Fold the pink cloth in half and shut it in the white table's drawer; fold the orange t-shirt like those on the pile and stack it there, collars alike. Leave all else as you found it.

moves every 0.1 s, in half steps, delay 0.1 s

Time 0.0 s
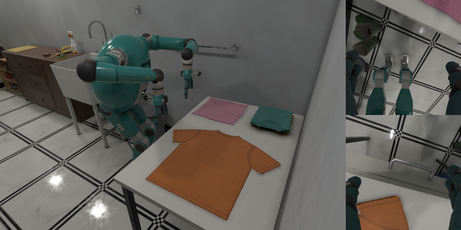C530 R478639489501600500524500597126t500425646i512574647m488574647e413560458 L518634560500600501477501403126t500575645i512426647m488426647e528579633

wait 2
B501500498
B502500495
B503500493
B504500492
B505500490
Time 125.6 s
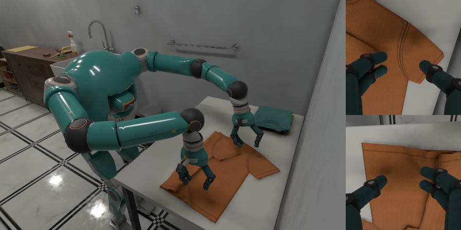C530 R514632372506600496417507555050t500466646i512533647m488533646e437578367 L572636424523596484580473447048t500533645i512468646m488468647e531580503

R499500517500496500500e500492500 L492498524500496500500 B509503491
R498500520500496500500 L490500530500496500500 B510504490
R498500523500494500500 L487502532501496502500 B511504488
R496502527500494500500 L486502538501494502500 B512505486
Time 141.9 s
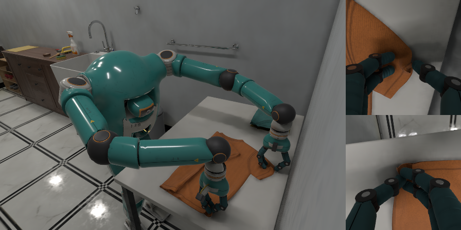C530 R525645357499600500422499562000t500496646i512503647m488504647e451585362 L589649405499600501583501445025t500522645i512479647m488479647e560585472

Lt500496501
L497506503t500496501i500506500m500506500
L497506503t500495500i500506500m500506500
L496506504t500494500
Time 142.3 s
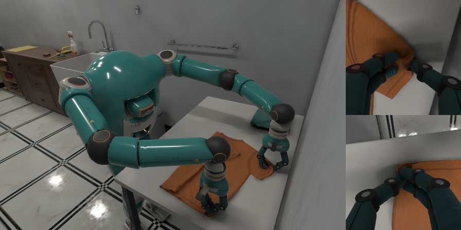C530 R525645357499600500422500562000t500496646i512503647m488504647e451585362 L589649405499600501583501445015t500518646i512485647m488485647e561585473

L496506504t500494500i500505500m500505500
L497506503t500494500i500505500m500505500
L499506504t500494499i500505500m500505500
Lt500494499i500505500m500505500
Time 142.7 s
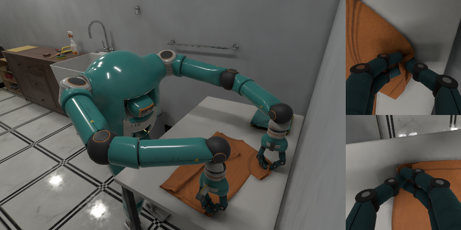C530 R525645357499600500422500562000t500496646i512503647m488504647e451585362 L588649405499600501583501445003t500511646i512491647m488491647e561585474

Lt500494499i500505500m500505500
Lt500494500i500505500m500505500
Lt500499500i500506500m500503500
Lt500490496i500507497m500507497
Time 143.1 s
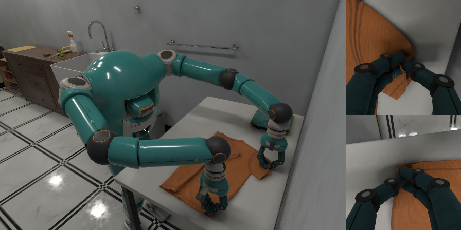C530 R525645357499600500422500562000t500496646i512503647m488504647e451585362 L587649406499600501583501445000t500508647i512494647m488494647e562585475

L501506501t500477487i500517491m500518491
Lt500466478i500525485m500526485
Lt500465475i500527483m500528483
hold
Li500526484
Lt500467476m500527484
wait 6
R500500500 L500502500
R500498500 L499498501
R499496501499500499500 L496494504
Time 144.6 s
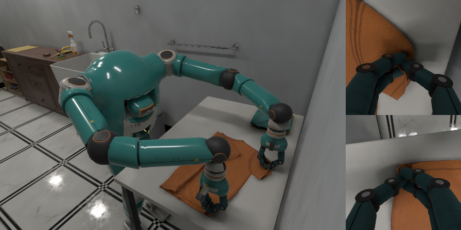C530 R525645357499600500422499562000t500496646i512503647m488504647e451585362 L588649406499600500583501445000t500506646i512497646m488496647e562585475

R497492503 L494488506499502499500
R496490504499500499500 L491480508
R496488504499502499500 L490476510499502499500
R494488506497502497500 L486474511499502499500
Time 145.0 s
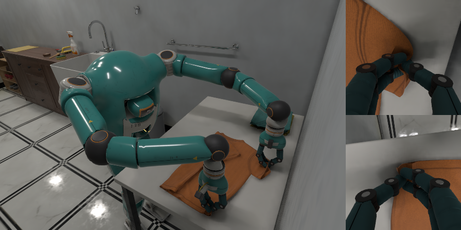C530 R524644357500600499422501562000t500496646i512503647m488504647e450584361 L586647407500600500583500444000t500506646i512497646m488496647e563584478

R494488506 L486474514499502499500
R493490507500500497500 L484476515499502499500
R493490507499500496500 L483478517499502499500
R491492505497500497500 L481478515499502499500
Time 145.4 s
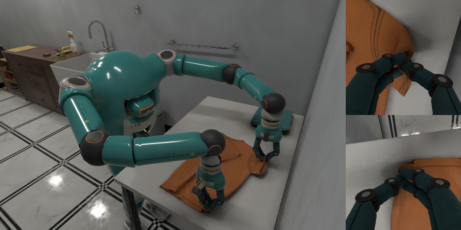C530 R523641358502600498422503563000t500496646i512503647m488504647e448584360 L583641410501600499582498443000t500506646i512497646m488496647e566582483

R491492508497500497500 L478478515499502499500
R490494510496500496500 L478478518497502497500
R489494508494500494500 L476478521496502496500
R487494510496500493500 L474478522496502496500
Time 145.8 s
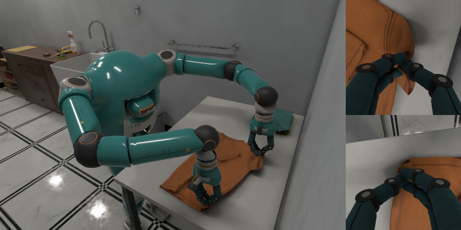C530 R521640360505600495422507563000t500496646i512503647m488504647e444583358 L579636413504600497581495442000t500506646i512497646m488496647e568579489

R484494512496502493500 L473480524499502496500
R484496512493502493500 L473480524499502496500
R484496512493500493500 L471482525496502496500
R486498511496500493500 L471486525496502496500
